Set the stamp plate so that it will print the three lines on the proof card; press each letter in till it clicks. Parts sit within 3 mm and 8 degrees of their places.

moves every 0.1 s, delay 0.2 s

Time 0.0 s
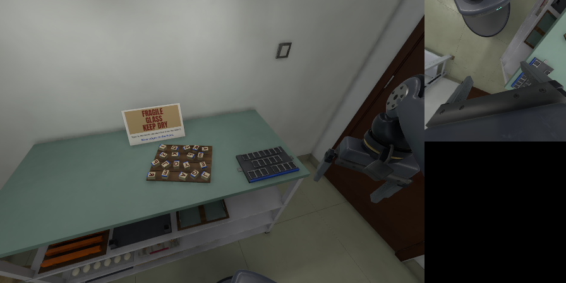C543 R578590303500600500412500547110e542528228 E528543

hold
B501500503
B503501512
B507503523
R500500500 B510505534
B513506545
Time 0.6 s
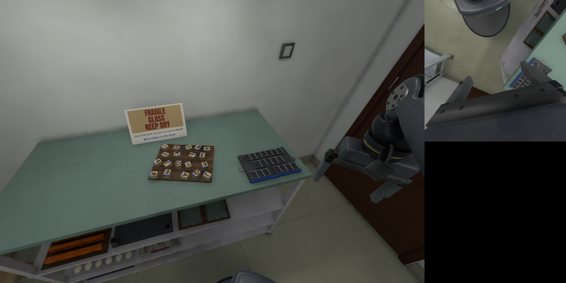C543 R578590303500600500412500547110e542528228 E528543

B515507554
B518508563
B519509568
B520510574
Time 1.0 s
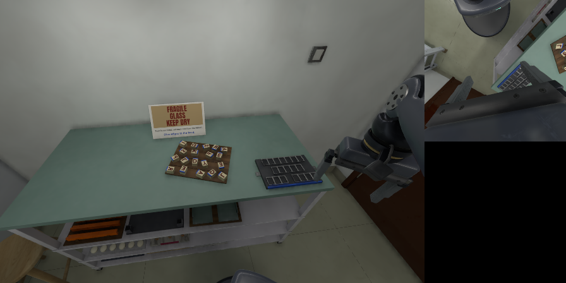C543 R578590303500600500412500547110e542528227 E528543

B521510577
B522510578
B521510577
B520510574
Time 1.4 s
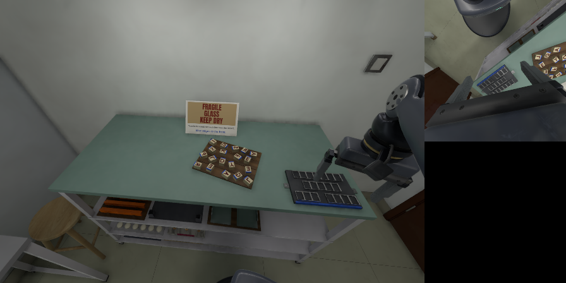C543 R578590303500600500412500547110e542528226 E528543

B520510571
B518509564
B516507557
B513506548
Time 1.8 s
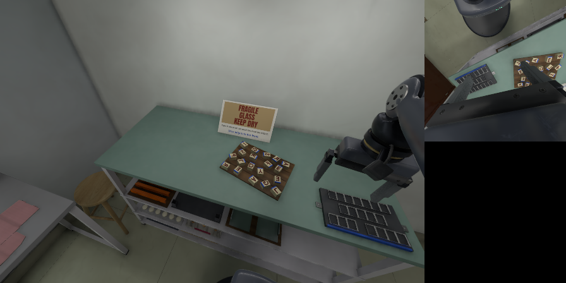C543 R578590303500600500412500547110e542528227 E528543

B511504538
B508503527
B505502516
hold
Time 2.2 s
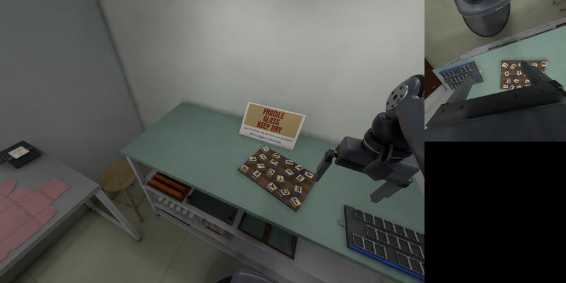C543 R578590303500600500412500547110e542528227 E528543

hold
hold
hold
hold
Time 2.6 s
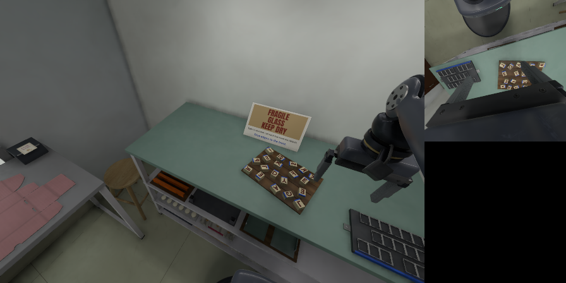C543 R578590303500600500412500547110e542528228 E528543

E495500
E476502
E445504
E410507
E382508
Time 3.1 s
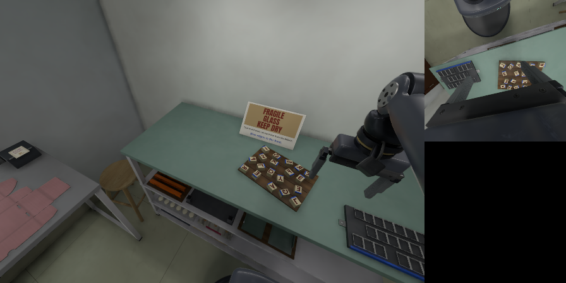C543 R574590307500600500409500542110e542528230 E525543

E367509
E366510
E380509
E408507
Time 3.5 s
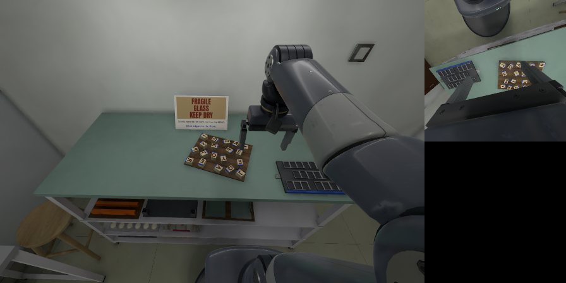C545 R535589332500600500400500502110e537528248 E501545

E444504
hold
hold
hold
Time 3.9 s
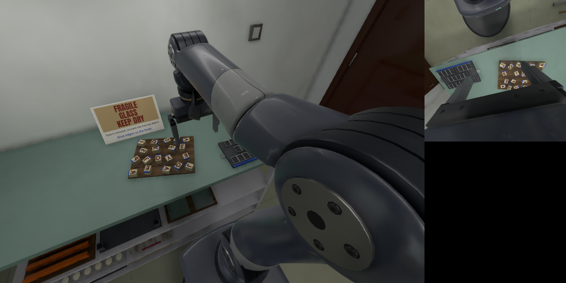C547 R486589338500600500410500457110e525527264 E475547

hold
hold
hold
R494503508500502500460
R487508516500504500460
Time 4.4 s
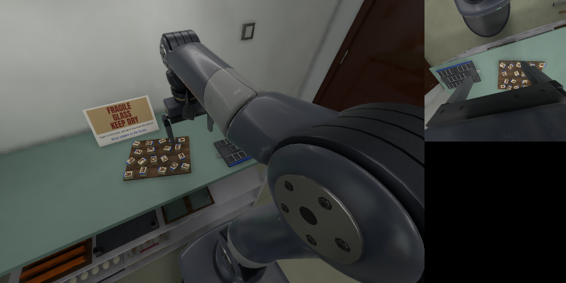C547 R484589338500600500410500456110e524527264 E474547

R479517525500506500460
R474524530500509500460
R472529533500511500461
R473532533500512501500
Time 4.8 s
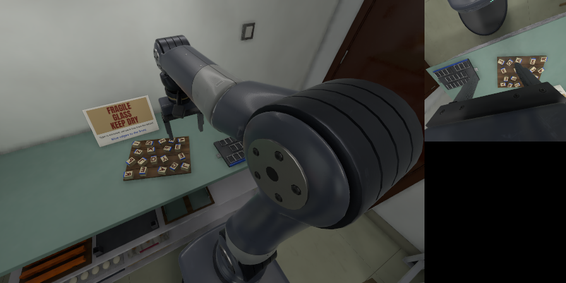C547 R477594346501600500407500462081e520526272 E474547

R473535532501513501500
R474536530501514501500
R474537530501514500500
R475537529500514500500
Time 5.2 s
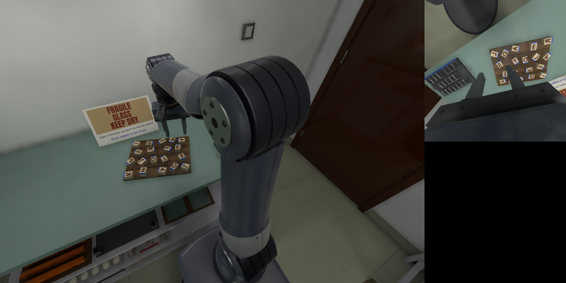C547 R465608359500600499402500480047e510528289 E474547

R476538528500514501500
R477539528501514501500
R477540527501513501500
R478540525501512500500
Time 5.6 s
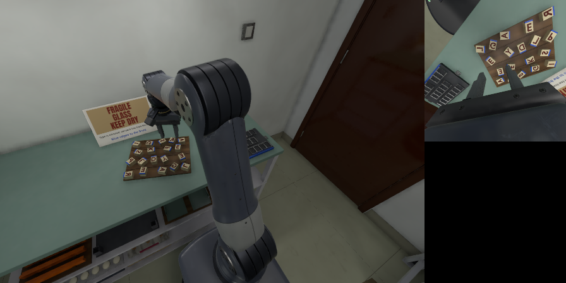C547 R454625372500600499400500501047e498535305 E474547

R481539522501510500500
R485535518501508501500
R492526511500506501500
R496518505
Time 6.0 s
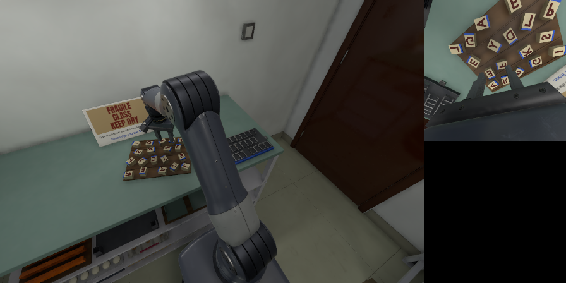C547 R445642383501600500402501518047e488546319 E474547

R499508502501501500500
hold
hold
hold
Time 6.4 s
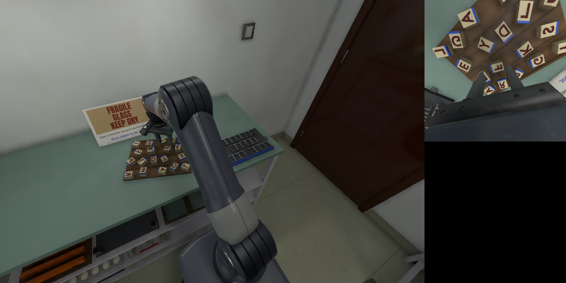C547 R443649385500600500403500522047e485551324 E474547

hold
R502499499
R502498499
R502498499
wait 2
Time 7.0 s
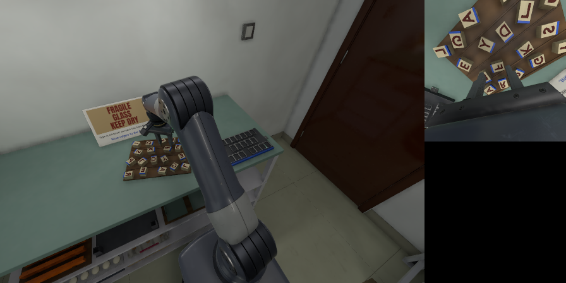C547 R443648385500600500402500522047e485550324 E474547

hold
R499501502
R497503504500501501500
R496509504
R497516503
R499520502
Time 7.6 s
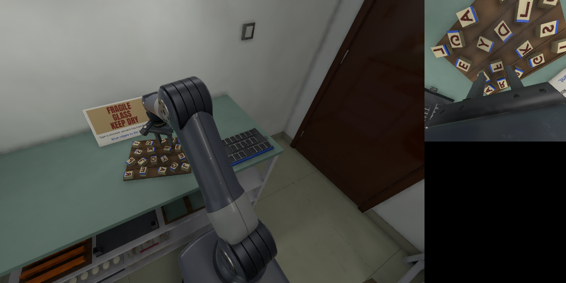C547 R442649386500600500403500523047e485551325 E474547

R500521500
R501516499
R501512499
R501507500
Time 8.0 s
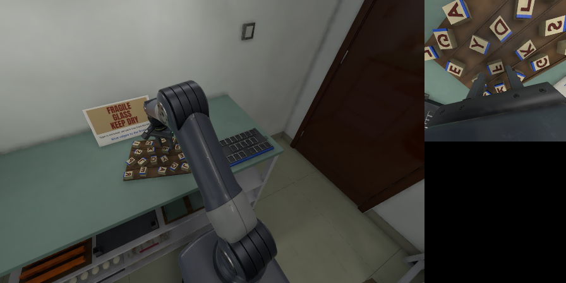C547 R441657387500600500403500523047e482555328 E474547

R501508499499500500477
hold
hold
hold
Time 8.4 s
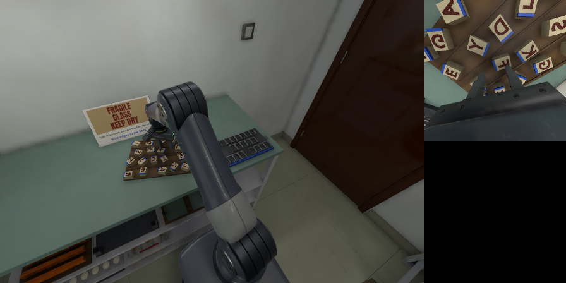C547 R441659387499600500403498523047e482556329 E474547

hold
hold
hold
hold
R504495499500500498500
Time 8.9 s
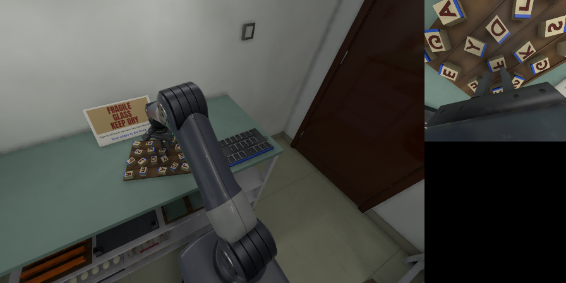C547 R440659388497600500403497523025e482556329 E474547

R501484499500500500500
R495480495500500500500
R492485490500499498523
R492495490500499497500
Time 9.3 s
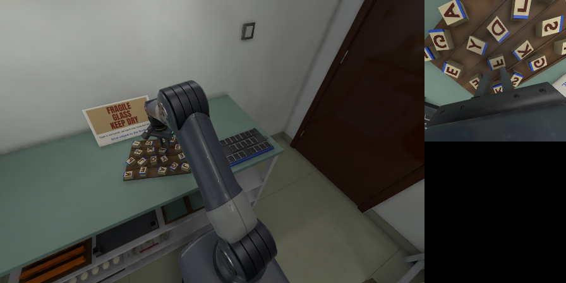C547 R440655387497600500403497523024e483555328 E474547

R495503493
hold
hold
hold
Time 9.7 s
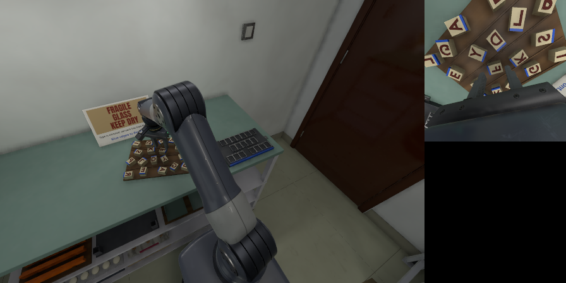C547 R437654384500600500403500523047e481554326 E474547

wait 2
R501505499
R501510499
R501513499
R501513499
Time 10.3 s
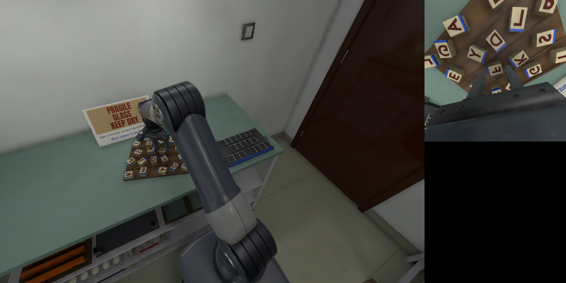C547 R437655384500600500403500523047e481554326 E474547

R501511499
R501506500
R501502500
hold
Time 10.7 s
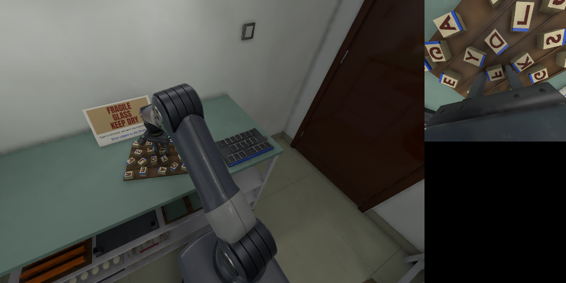C547 R437661384500600500403500523047e479557327 E474547

R501499499500500500477
R501499499
hold
hold
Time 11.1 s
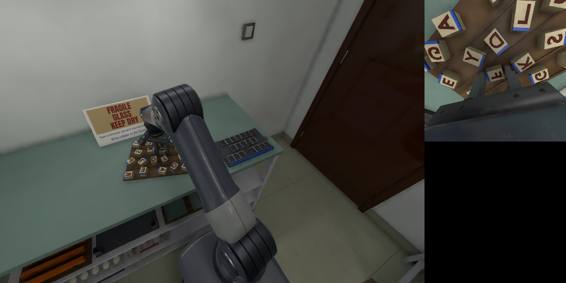C547 R437661384500600500403500523039e479557328 E474547

hold
hold
R501488499
R502477500
R507472501500501500500
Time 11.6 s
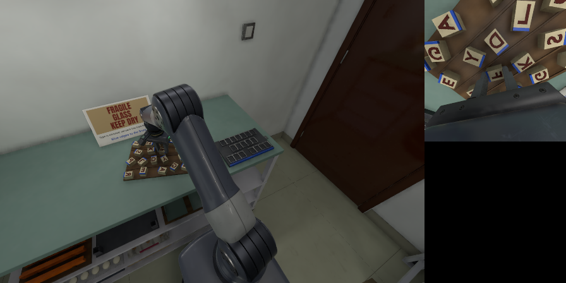C547 R437661384500600500403500523034e479557328 E474547

R515473504500503500500
R530476508500506500500
R544482512500508500500
R552487514500509500500
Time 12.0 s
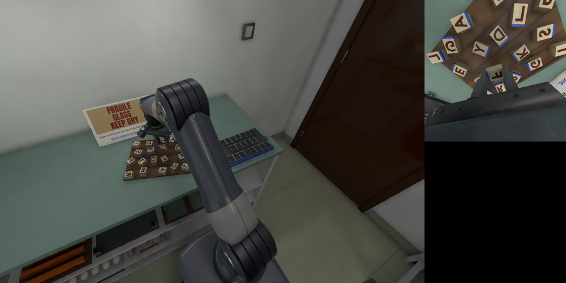C547 R441650385500600500403500526034e483552325 E474547

R553490514500510500500
R553491515500511500500
R554492515500512499500
R554493515500512499500
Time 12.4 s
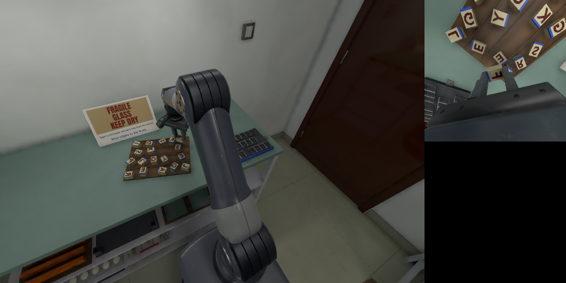C547 R460645390499600500407499537034e494547324 E474547

R554494514500513500500
R554495514500513500500
R554495515500513499500
R554495515500513499500
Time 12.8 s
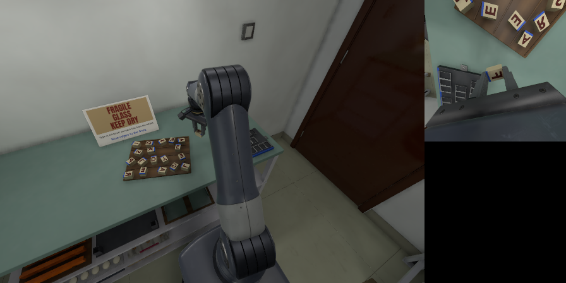C547 R483642397499600500416500554034e505545326 E474547

R554496514500513500500
R554496515500513500500
R554497515500513499500
R553498514500512499500
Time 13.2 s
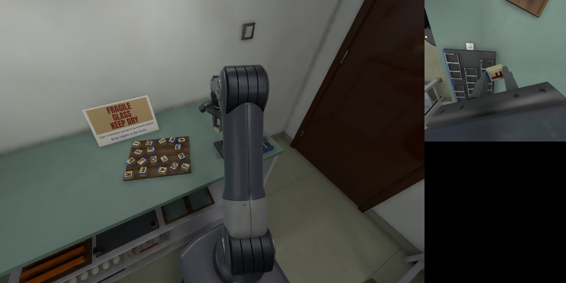C547 R506640404499600500428500569034e514546328 E474547

R553499514501512500500
R553500514501511500500
R553502514500510499500
R548505513500509499500
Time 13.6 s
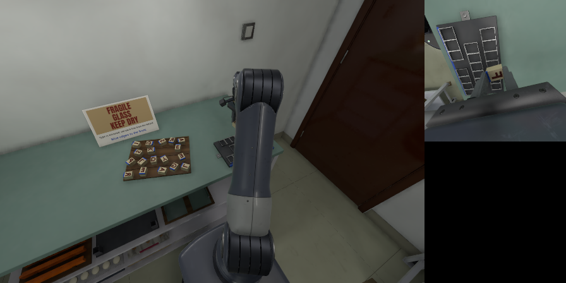C547 R532640411499600500444500583034e524549333 E474547

R541507511500507500500
R529509507500505500500
R516510504501503500500
R507507501
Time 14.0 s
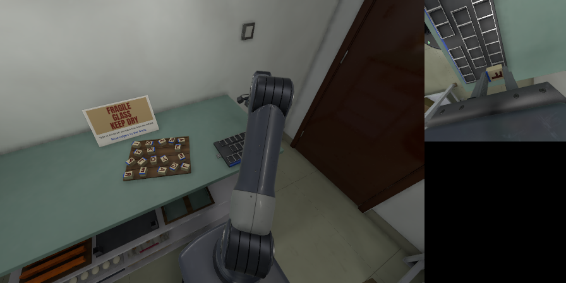C547 R552642416499600499455500589034e534556338 E474547

hold
hold
R499499499
hold
hold
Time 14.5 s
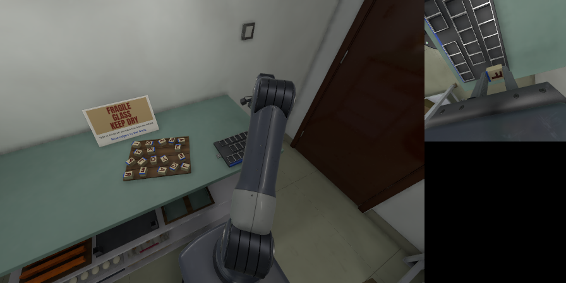C547 R555645417499600500456500590034e536559340 E474547

R499499499
R498499499
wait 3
R501507502
R501515505500500499500
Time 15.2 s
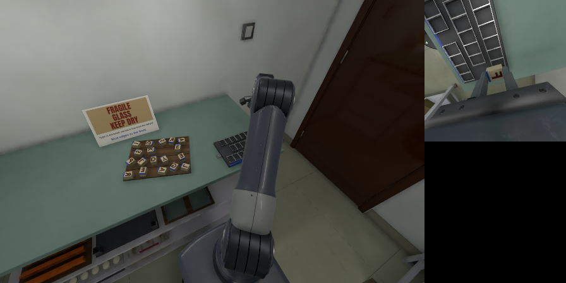C547 R554645417499600500456500590034e536558340 E474547

R501520505
R501519503
R501518501
R500516500
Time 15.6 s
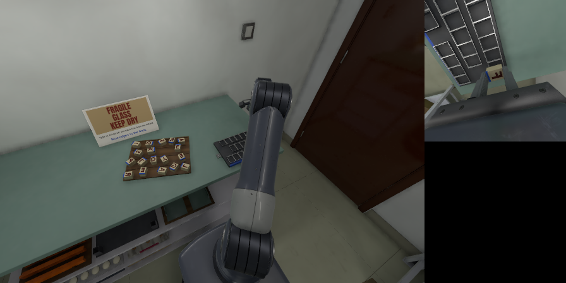C547 R554651419500600500456500590034e536562343 E474547

R500512499
R500509499
R500508499
R500509498
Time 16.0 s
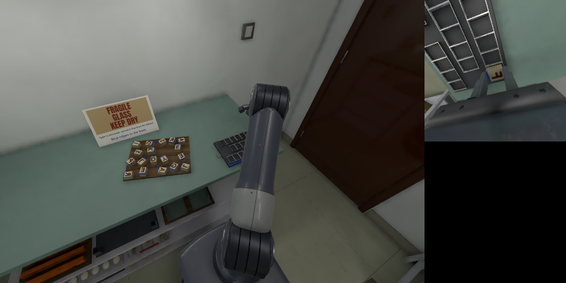C547 R555658420500600500456500590034e537565345 E474547

R500509498
R500513498
R500517498
R500520497
